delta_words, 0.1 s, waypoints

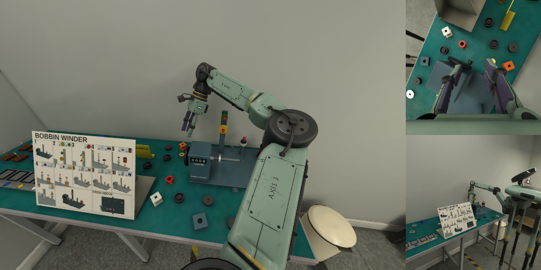R -67 338 507, -34 91 -23, -31 12 94, 48. Base. Camera 553, 0 58 81, 100 0 0

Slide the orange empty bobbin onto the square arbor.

R left 27 down 42 away 47 tipaway 8 ccw 9 tipright 7 B500500500
